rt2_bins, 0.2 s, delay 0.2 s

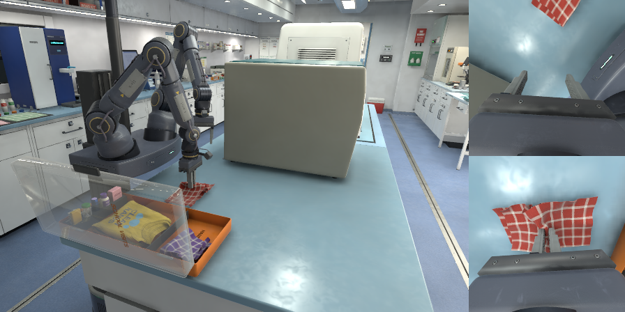R 356 -65 44, 0 0 -100, -1 -100 0, 9. L 285 161 160, 1 -9 -100, -87 -49 4, 79. Base. Camera 932 -1031 579, -35 87 -34, 93 38 2

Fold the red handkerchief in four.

0 128 128 128 128 128 128 241 128 128 128 128 128 128 71 128 128 128
